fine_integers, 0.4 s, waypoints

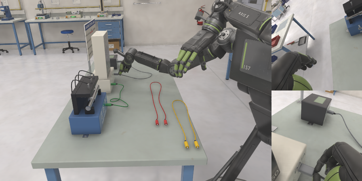R 430 -782 920, 40 -16 -90, -41 -91 -2, 0, tips 16 36 106, 19 53 108, 7 45 63, -10 43 56, -22 42 51. L 423 -10 1189, 0 0 -100, -100 0 0, 96, tips 15 12 123, 21 -106 124, 4 -106 125, -13 -107 122, -28 -104 102. Base. Camera 885 579 1446, -36 -84 -41, -91 40 -3
43018,-78201,91960,29258,-6388,6754,0,1647,3574,10597,1887,5301,10817,658,4515,6273,-995,4269,5616,-2174,4157,5106,42307,-1037,118934,-22217,22195,3,9600,1502,1196,12309,2112,-10564,12424,397,-10617,12530,-1256,-10691,12154,-2815,-10436,10223,0,0,0

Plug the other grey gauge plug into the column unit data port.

42915,-78251,91687,29279,-6280,6814,0,1717,3718,10507,1938,5138,10729,659,4438,6291,-1007,4293,5600,-2138,4157,5101,42773,-1171,118764,-22226,22206,49,9600,1501,1195,12310,2112,-10563,12425,397,-10616,12531,-1257,-10692,12153,-2815,-10435,10223,47,-26,26
